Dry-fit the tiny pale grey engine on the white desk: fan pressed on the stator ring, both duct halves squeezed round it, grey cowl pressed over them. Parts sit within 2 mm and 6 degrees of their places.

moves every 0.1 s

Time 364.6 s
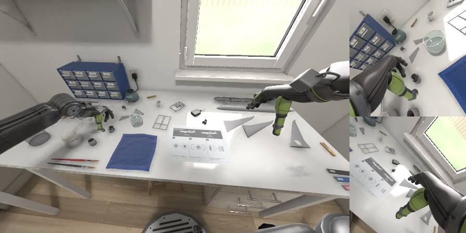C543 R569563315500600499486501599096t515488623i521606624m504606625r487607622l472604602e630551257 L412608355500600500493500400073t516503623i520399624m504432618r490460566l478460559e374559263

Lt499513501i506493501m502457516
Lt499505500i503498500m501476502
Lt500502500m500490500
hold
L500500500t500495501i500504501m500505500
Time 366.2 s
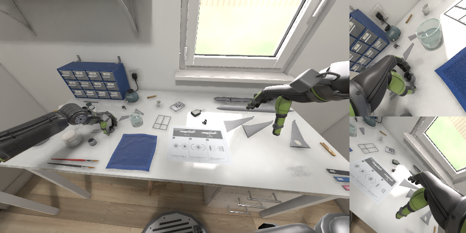C543 R569563315500600499486501599096t515488623i521606624m504606625r487607622l472604602e630551257 L412619356500600500489500401051t515486625i524421626m506420625r490460566l479460559e375563264

Lr500500501
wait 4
L499500499
L499501500
L499502500
L499502501
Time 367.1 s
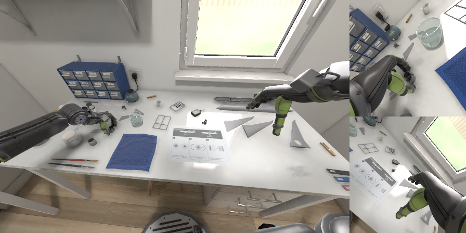C543 R569563315500600499486501599096t515488623i521606624m504606625r487607622l472604602e630551257 L412620356500600500489500401049t515485625i524421625m506422625r490460566l479461559e375563264

L498502501
L498503501
L500499499m501499500
Li500499500
hold
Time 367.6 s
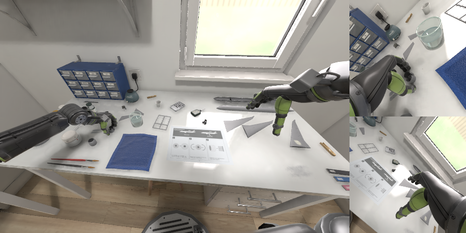C543 R569563315500600499486501599096t515488623i521606624m504606625r487607622l472604602e629551257 L412620357500600500489500401049t515485625i524422625m507421625r490460566l479461559e375563264

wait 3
L500500499
L500499499t500495500i500505500m500505500
hold
Lt500495500i500505500m499505500
Lt500495500i500505500m500505500
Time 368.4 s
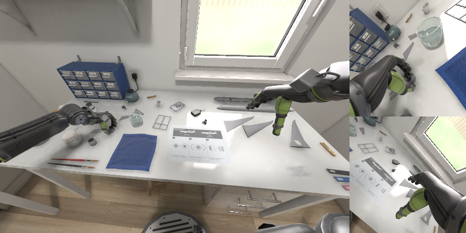C543 R569563315500600499486501599096t515488623i521606624m504606625r487607622l472604602e630551257 L412620356500600500489500401040t515481625i524426625m507426625r490460566l479461559e375563264

Li500505500m500505500
Lt500495500i500505500m500505500
Lt500495500i500505500m500505500
Lt500495500i500505500m500505500
Lt500494500i500505500m500505500
